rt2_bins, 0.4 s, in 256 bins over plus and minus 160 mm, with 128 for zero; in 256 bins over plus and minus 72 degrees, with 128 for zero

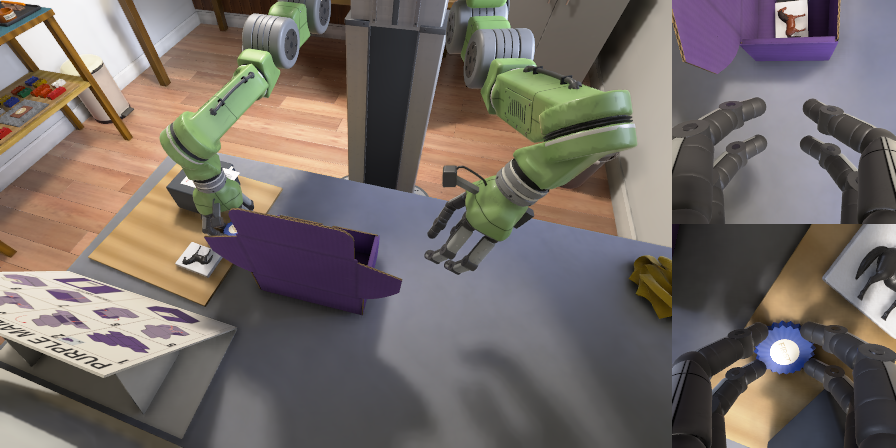R 545 -223 24, 0 0 -100, 54 -84 0, 26, tips 19 -20 146, 18 22 146, -18 26 147, -18 -25 146. L 567 219 169, 14 -40 -91, -99 -4 -14, 30, tips 18 23 146, 18 -23 146, -18 -23 146, -18 23 146. Base. Camera 896 163 645, -55 -21 -81, -30 95 -4

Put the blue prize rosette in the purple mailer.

0 128 128 146 128 128 128 235 128 127 128 128 128 128 128 128 128 128 128 128 128 128 128 128 128 128 195 128 128 128 128 128 128 128 128 128 128 128 128 128 128 128
